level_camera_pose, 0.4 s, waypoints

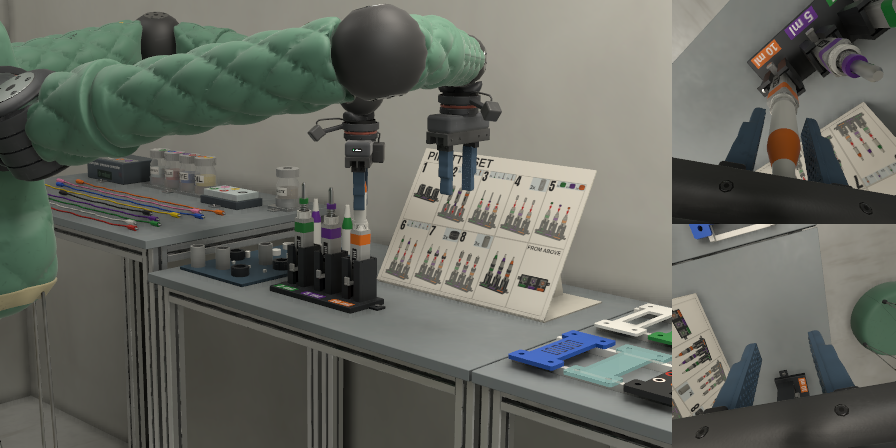R 203 317 1836, 0 100 0, -71 0 -70, 46. L 47 390 2075, 0 100 0, 13 0 99, 36. Camera 591, 0 20 98, 100 0 0
R551579709500600500429500430046 L512598769500600500513500599036

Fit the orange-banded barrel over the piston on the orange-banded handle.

L512595769500600501513499599036
